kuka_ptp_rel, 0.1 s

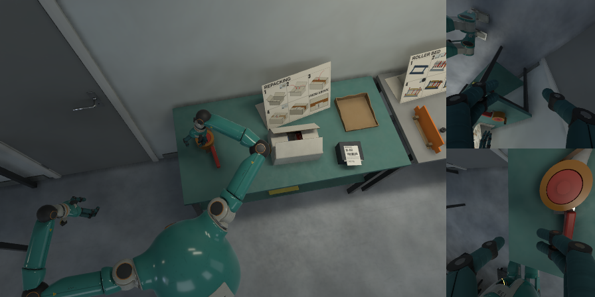R joints 101 97 -63 102 -60 84 -41, 481 -318 180, 3 33 -94, -28 -90 -33, 50, tips 0 -34 146, 12 33 147, -12 33 147. L joints 108 100 -62 112 -58 78 61, 467 264 229, 15 -40 -91, 94 35 0, 69, tips 0 43 146, 12 -43 146, -12 -43 146. Torso joints 389. Base. Camera -151 -134 1595, 34 -19 -92, -55 -83 -3

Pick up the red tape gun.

R: PTP_REL {A1 0.05, A2 0.05, A3 0.35, A4 -0.36, A5 -2.65, A6 2.28, A7 -0.38}
R: GRIP(50.9)
L: GRIP(69.3)
